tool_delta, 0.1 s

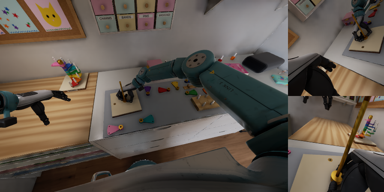R -124 516 357, -16 89 -42, -96 -5 27, 13, tips 17 26 105, 17 66 107, 6 43 71. L -372 367 212, 0 100 0, -22 0 -98, 96, tips 15 12 123, 21 -106 124, 4 -106 125. Base. Head -12 52. Camera 538, 0 79 62, 100 0 0

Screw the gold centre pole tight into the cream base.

R501499503487500526487t500506499i501493498m500500497 L500500500 B500500500 E500500
